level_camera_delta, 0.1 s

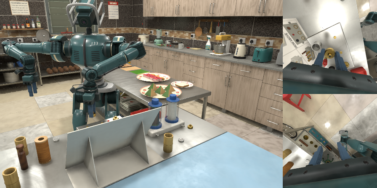R -679 447 1234, 0 100 0, -6 0 100, 47. L -250 463 972, -1 100 0, 6 0 100, 33. Base. Camera 648, 0 34 94, 100 0 0

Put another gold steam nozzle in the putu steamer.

R500501500500500500500 L457535512499487500487 B500500500
